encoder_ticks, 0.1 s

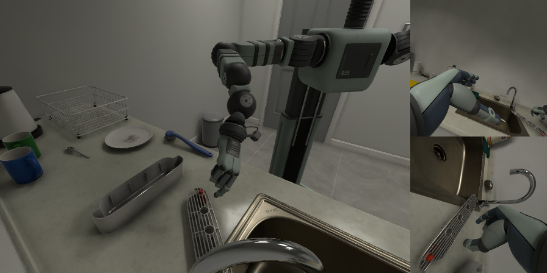R joints 82 88 93 91 45 26 -104, 473 -602 107, -2 -48 -88, 100 -4 0, 27, tips 13 12 105, 13 67 105, 5 37 62, -8 34 56. L joints 142 37 7 130 -56 12 -19, 459 51 338, 3 -97 -25, -93 6 -35, 81, tips 13 10 103, 18 -89 104, 3 -89 105, -11 -90 102. Torso joints 759. Camera 807 -674 436, -86 12 -50, 14 99 0
2977,3051,3101,3082,2558,2348,861,27,13,12,105,13,67,105,5,37,62,-8,34,56,3659,2471,2126,3528,1410,2185,1835,81,13,10,103,18,-89,104,3,-89,105,-11,-90,102,759

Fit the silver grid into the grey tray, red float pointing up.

2935,3030,3052,3056,2421,2365,761,27,13,11,105,13,67,105,5,37,62,-9,34,56,3659,2471,2126,3527,1410,2184,1835,81,13,10,103,18,-89,104,3,-89,105,-11,-90,102,759
